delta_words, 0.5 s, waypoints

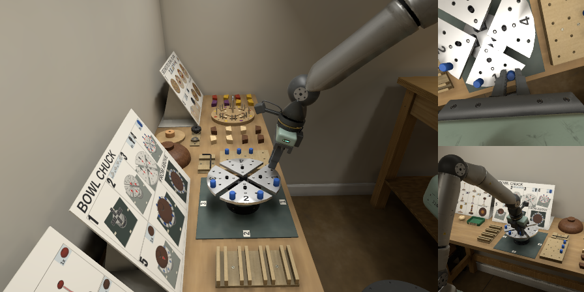R 144 436 660, -25 97 6, 21 0 98, 15. Base. Camera 556, -1 50 87, 100 2 0

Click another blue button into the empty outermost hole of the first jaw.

R down 11 away 1 close 15 B500500500
